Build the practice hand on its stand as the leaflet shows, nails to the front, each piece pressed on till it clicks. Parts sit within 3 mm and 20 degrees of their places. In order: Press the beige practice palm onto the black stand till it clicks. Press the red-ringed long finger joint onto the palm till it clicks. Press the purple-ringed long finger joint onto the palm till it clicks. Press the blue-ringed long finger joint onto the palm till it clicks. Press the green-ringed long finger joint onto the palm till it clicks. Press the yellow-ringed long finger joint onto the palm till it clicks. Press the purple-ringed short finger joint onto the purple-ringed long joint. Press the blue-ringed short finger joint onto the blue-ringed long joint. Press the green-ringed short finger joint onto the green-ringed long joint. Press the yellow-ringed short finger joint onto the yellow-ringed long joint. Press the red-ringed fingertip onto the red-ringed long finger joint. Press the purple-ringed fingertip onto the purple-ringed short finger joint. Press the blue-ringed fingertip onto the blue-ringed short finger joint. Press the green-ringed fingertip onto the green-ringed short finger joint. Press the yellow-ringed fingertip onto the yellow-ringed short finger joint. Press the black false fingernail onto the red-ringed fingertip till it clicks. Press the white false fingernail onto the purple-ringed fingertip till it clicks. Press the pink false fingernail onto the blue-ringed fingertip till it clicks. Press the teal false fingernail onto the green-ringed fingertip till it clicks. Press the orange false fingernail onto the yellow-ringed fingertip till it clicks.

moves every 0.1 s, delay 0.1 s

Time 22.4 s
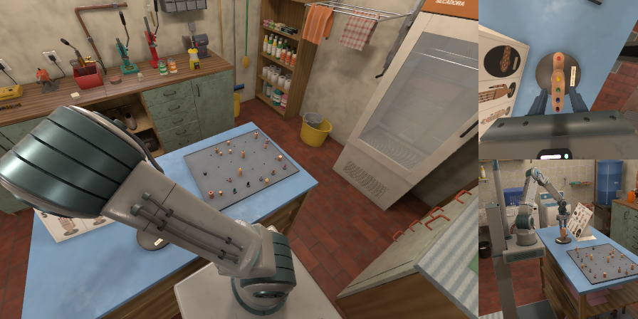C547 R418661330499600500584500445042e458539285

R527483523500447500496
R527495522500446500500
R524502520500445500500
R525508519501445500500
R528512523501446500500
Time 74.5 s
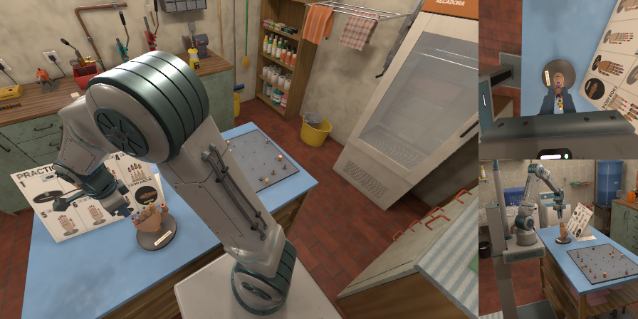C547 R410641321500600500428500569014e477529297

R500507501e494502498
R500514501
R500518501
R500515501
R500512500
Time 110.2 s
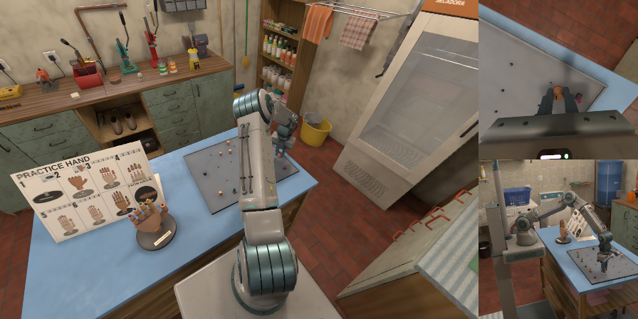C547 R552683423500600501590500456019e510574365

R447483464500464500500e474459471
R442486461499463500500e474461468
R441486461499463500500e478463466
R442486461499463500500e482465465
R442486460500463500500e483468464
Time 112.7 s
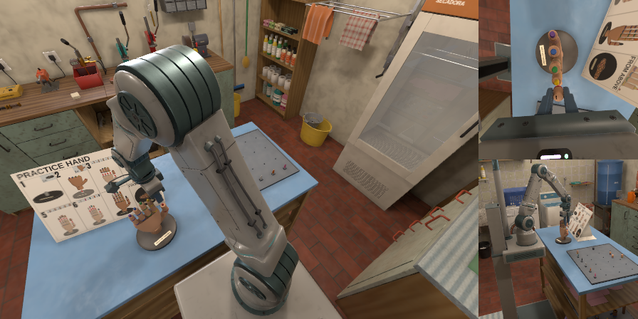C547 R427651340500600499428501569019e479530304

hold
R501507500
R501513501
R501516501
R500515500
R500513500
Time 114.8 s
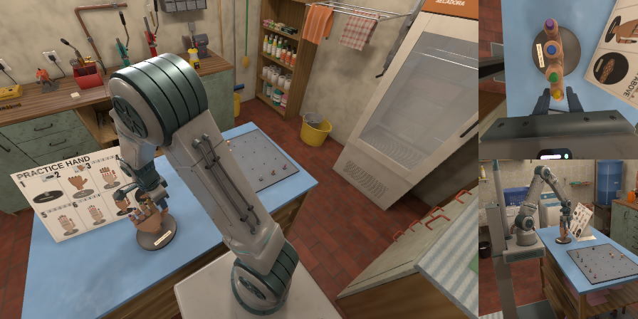C547 R428661340500600500428500569031e474534308

R501474502500504500500
R507471512500520500500
R512476524500537500500
R515490532500549500500e501499498
R516502534500554501500e493504503
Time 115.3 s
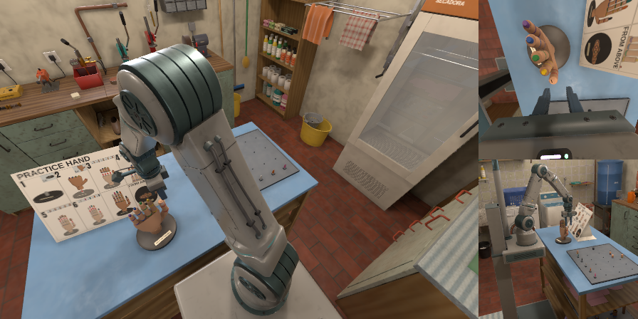C547 R431650348500600500464500593031e480530305

R519512539500555500500
R523515546500555500500
R525517551500555500500
R525517551500555501500
R525516551500555500500
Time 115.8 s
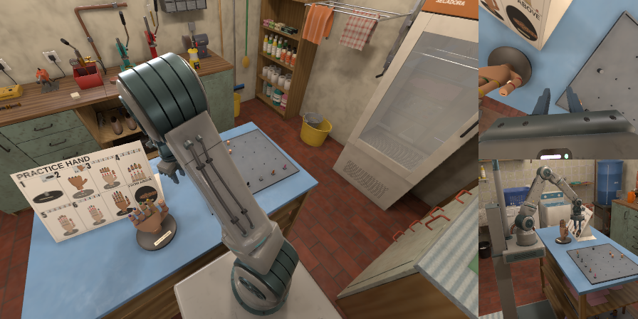C547 R441656368500600500548500588031e474535311

R525516551500555500500e482523525
R525516551500555500500
R524517550501555500500
R525516550501555500500
R525516551500555500500
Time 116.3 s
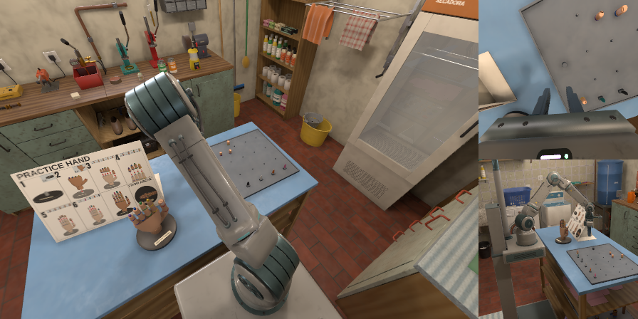C547 R454665394500600500600500510031e466547325

R524516551500555501500
R525517551500555500500
R525517551501555500500e495543533
R524516550501554500500e498544532
R521514543501554500500e501541529
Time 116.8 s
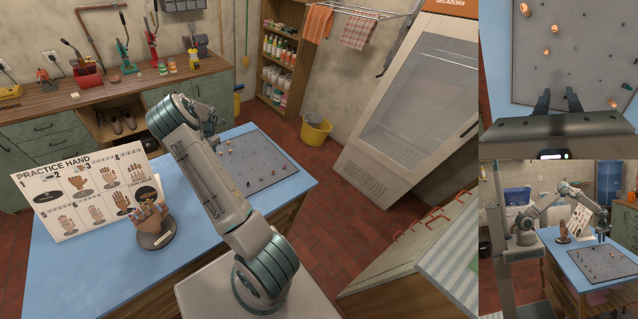C547 R467673419500600500564499424031e462566342

R518513536501551500500e504537525
R513516527501539500500
R509519519501524500500
R505514511500511501500
hold
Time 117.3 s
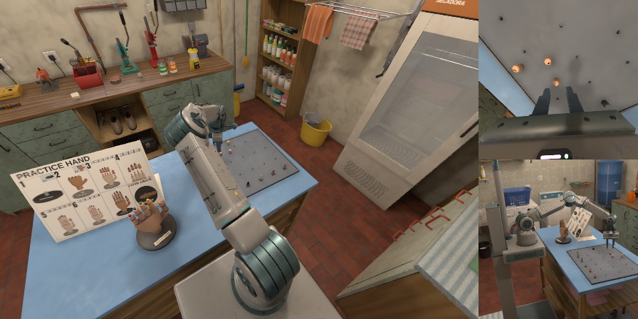C547 R474682434501600500503500400031e464584354

hold
R499500499501500500500
R500500499
hold
hold
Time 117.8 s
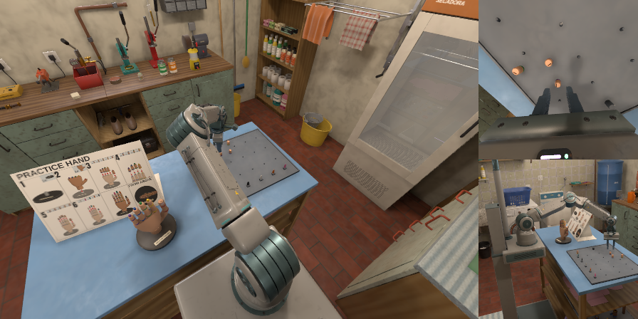C547 R475682435500600500501500400031e465585355

R502510501500503499500
R503520501499506499500
R503525501
R501521500500502500500
R500513500
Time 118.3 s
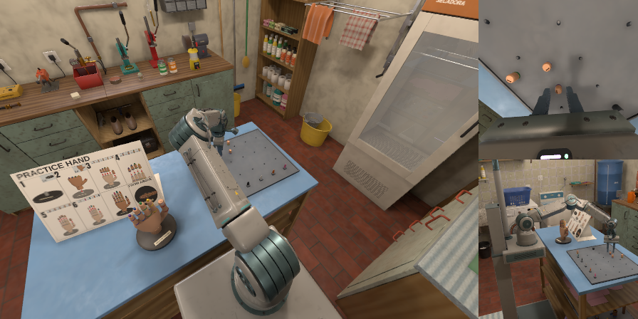C547 R476690435501600499496499400031e465590356

R500505500
hold
R501499500500500500468
hold
R500500500
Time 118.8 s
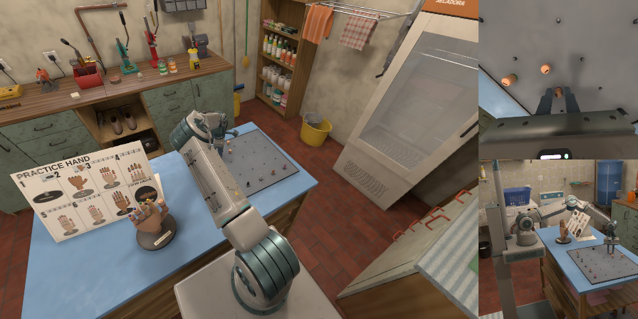C547 R476692435501600500496500400014e465591357

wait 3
R500488500
R499475498500498500500
R495466490500486500500
R489467478500471500500e491465479
R479469463500458500500
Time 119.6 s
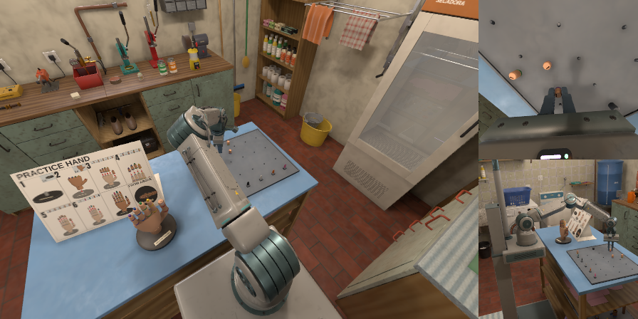C547 R475684434501600500502500400013e464585355

R472472451500451500500
R468473444500448500500
R468474443499448499500
R468474444499448499500
R468474444499447499500
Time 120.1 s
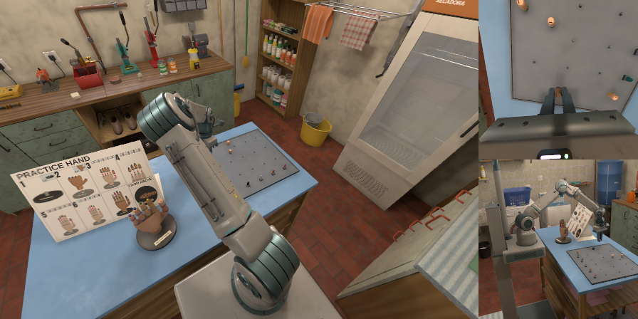C547 R460668408500600501581500441013e461557332

R469474443500447500500
R469473443500447500500e512464459
R468473444499448500500
R467474444499448499500
R468474445500448499500
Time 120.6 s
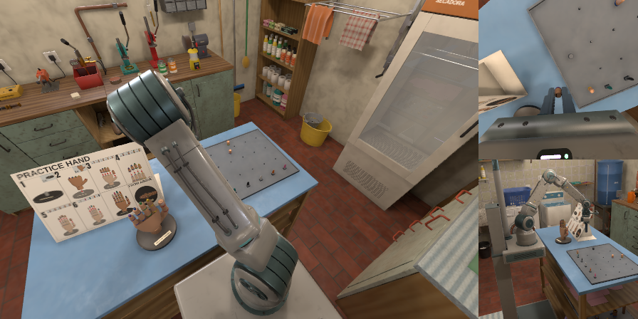C547 R445656382500600501598500520013e466541315

R468474444500448500500
R468474444500448500500
R468474444500448499500
R468473445500448499500
R469473444499448499500
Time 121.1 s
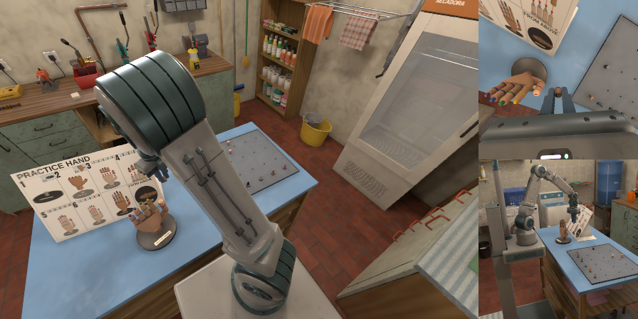C547 R427641351500600501535499594013e478529298

R470475447499448500500
R471477450499448500500
R475485457500452500500
R480495465500457500500
R487510478500467500500e492503496
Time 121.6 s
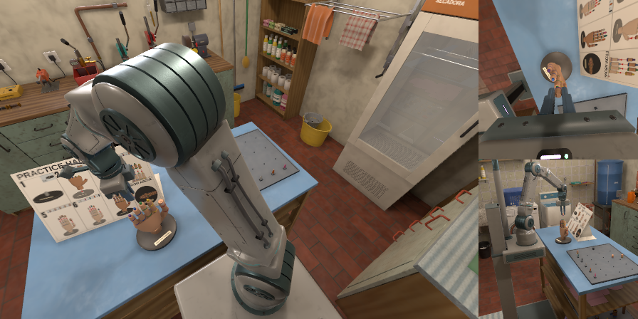C547 R413631328500600500456500590013e482527293

R493519488499478500500
R497516495499489500500
R499506499500496500500
hold
R500500500
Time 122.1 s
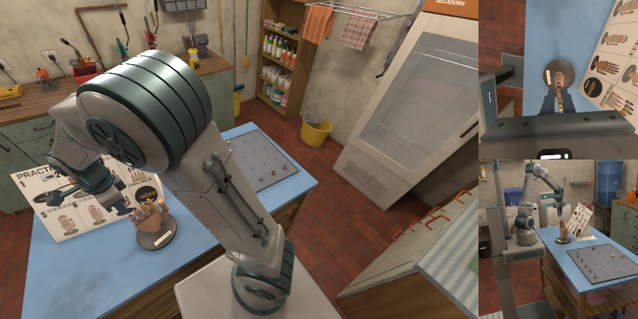C547 R410636321500600499427500569013e478528292

hold
hold
hold
R500506501
R500513501
R500517501
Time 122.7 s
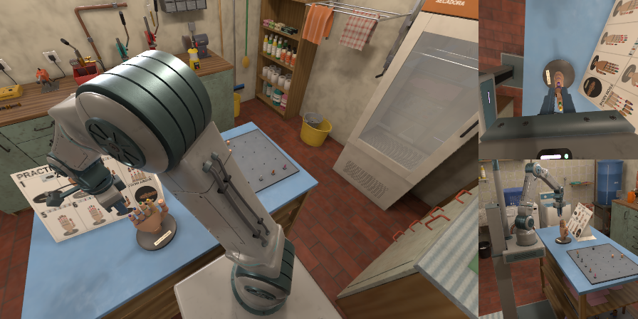C547 R410637321500600500427500569013e478528292

R500515500
R500512500
R500511500
R500510500
R500509500
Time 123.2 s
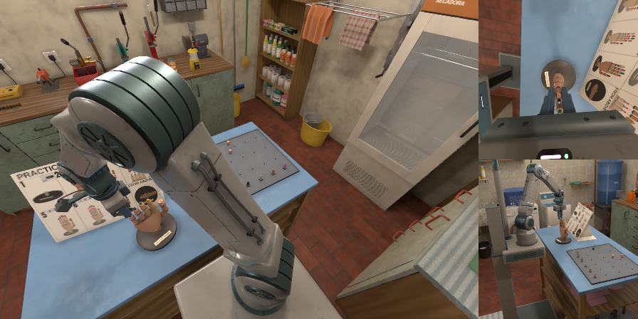C547 R410644322500600500427500569013e474530294

R500510500
R500513500
hold
hold
R500504500
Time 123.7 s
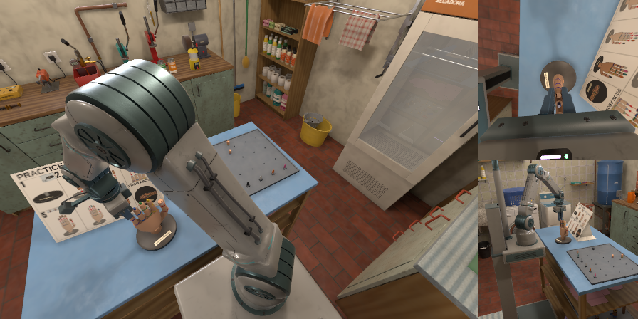C547 R409646322499600500427499569013e472531295

R500501500500500500512
R500500500
R501496500500500500500
R501485500
R502473503500502500500
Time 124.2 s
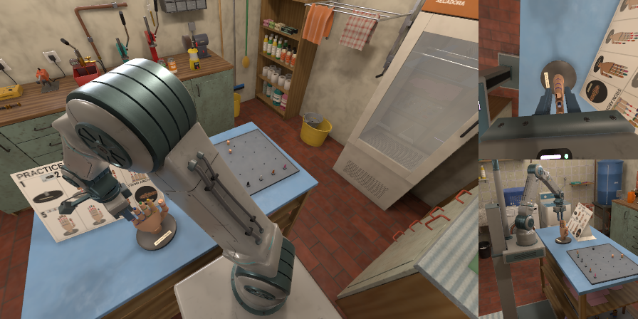C547 R410646321499600500427500569025e473531294

R511465516500508500500
R522467532500516500500
R530486546500527500500
R534508552500534500507
R536523555500533500500
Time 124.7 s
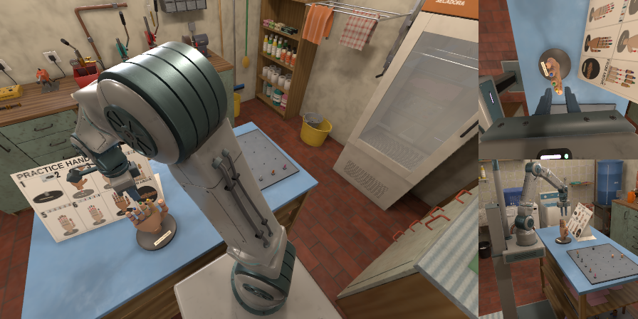C547 R418634335499600500449499586027e482527294

R537526557500528500500
R538526558500524500500e488511525
R538527557500523500500
R537527557500524500500
R538527558500524500500
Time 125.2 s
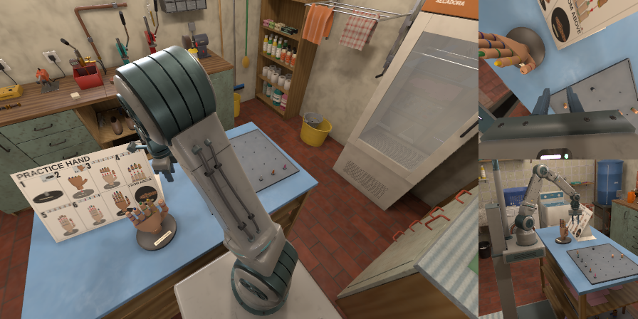C547 R439648367499600500498500600032e477533309

R538527558500524500500
R538526558501524500500
R537526557501524500500
R538526558501524500500
R538527558500523500500e498533543
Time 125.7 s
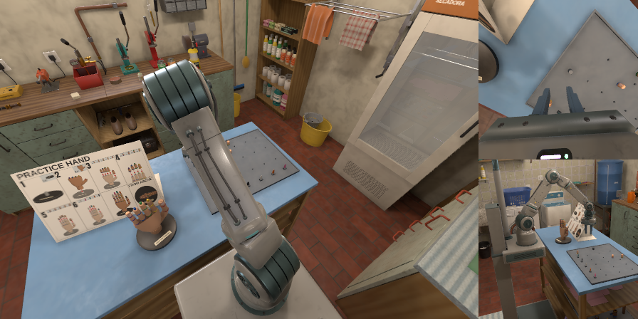C547 R457661393500600500536500593032e475542326

R538526558500523500500
R537526557500524500500
R538526557501524500500
R538526557501524500500
R535525554501522500500
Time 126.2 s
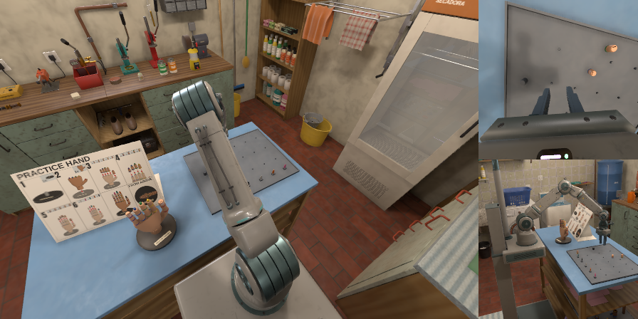C547 R476674422500600500571500571032e476561348

R528520544500518500500
R521515532500513500500
R511507517501507500500
hold
hold
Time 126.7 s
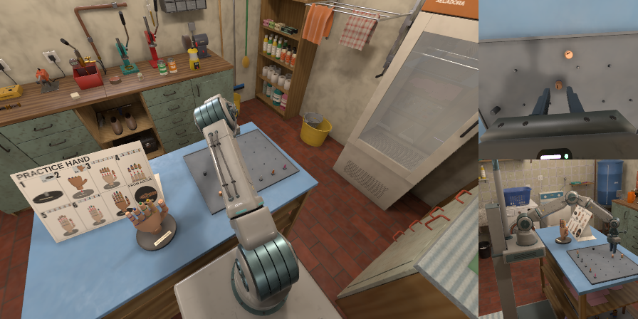C547 R487683438500600499586500551032e483579362

hold
R500500500500500500500
R500506500500501500500
R501516501500502500500
R501524501
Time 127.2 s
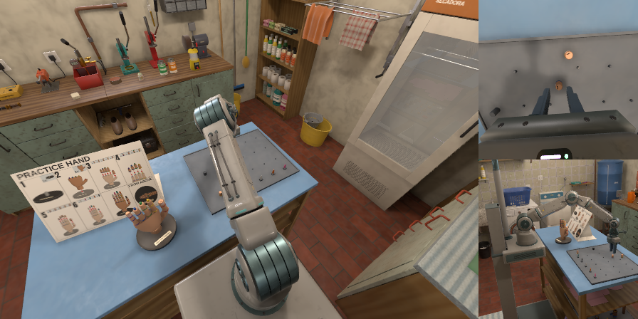C547 R487684439500600500586500551032e483579362

R501524501e496517505
R500517500e496512503
R499508500
hold
hold
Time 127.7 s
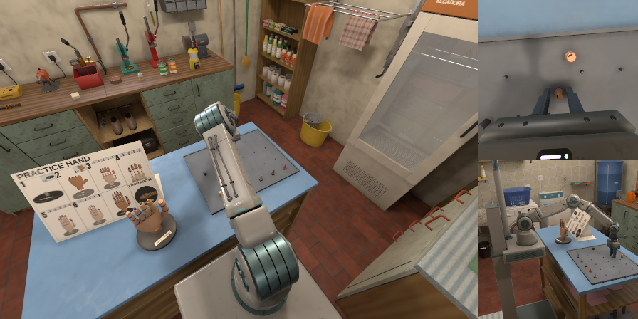C547 R487692439500600500587500550032e482586364

R500500499500500500468
hold
hold
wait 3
R500487500
R499474498500499500500
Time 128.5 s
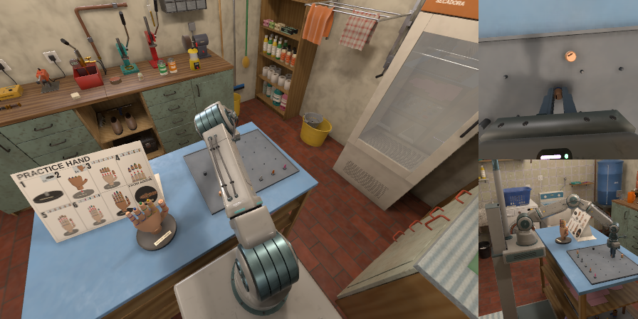C547 R487692439500600500587500550015e482586364

R491464485500491500500
R481464469500482500500
R471467456500476500500
R466472448499475500500
R464476444499474500500
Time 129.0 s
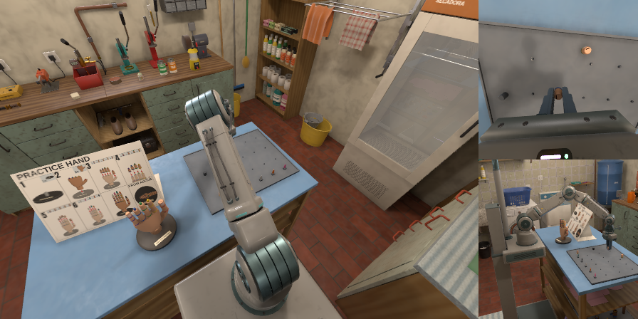C547 R481677429500600501575500567015e479568355

R463476443499474500500
R464475443500474499500
R464475443500475499500e493466457
R463476443499475500500e496470457
R463476444499474500500e499473459
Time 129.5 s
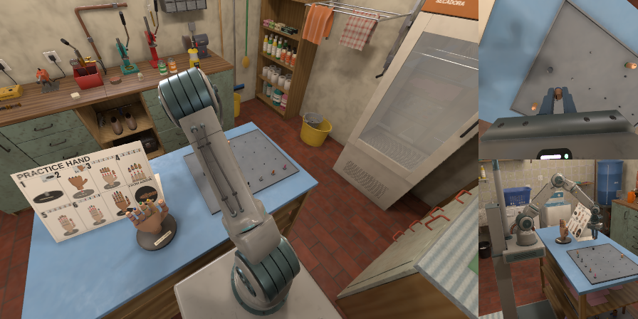C547 R461663397500600501534499594015e475544329

R464476444499474500500
R464475444499474500500
R464476444499475500500
R464475444500475499500
R463475444500474500500
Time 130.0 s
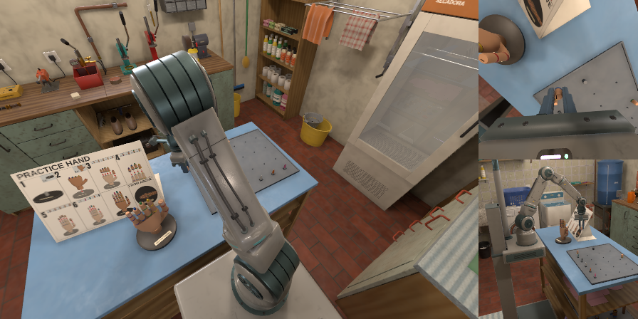C547 R444652372500600500494500600015e477534314

R463475444500474500500
R464476444499475500500
R464476444499475500500
R464475445500475500500
R466477448500476500500
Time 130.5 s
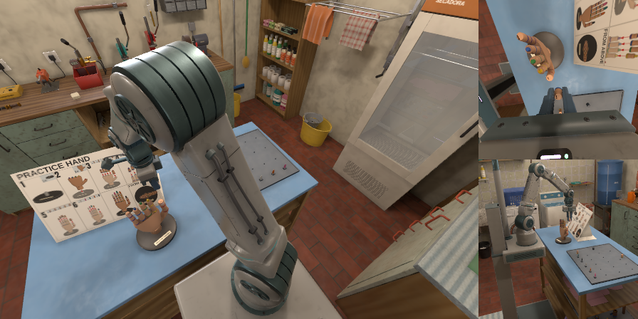C547 R423638341500600500447500585015e482527297

R474485460500481500500
R483494474499487500500
R492499488499494500500
hold
hold
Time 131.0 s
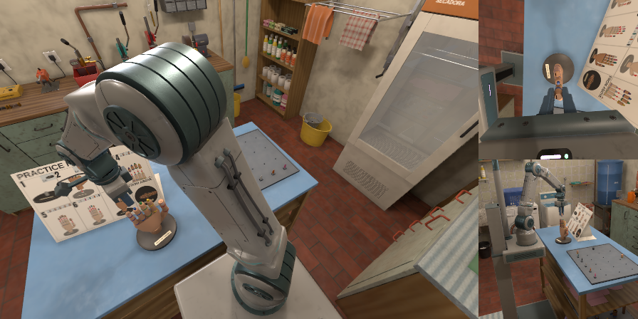C547 R414633326500600500428500569015e482527294

hold
hold
R500507500
R499513500e491503499
R499517500
R499515499
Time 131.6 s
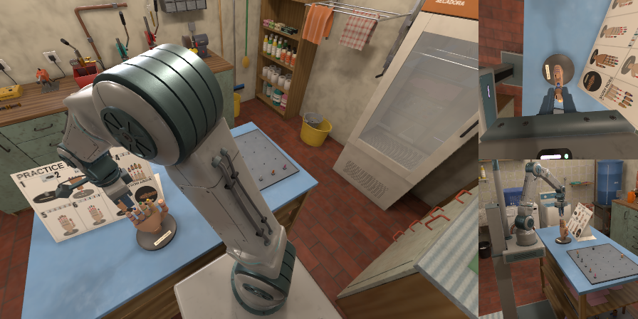C547 R413635326500600500428500569015e480527294

R501513500
R500510500
R500510500
R500509500
R500511500
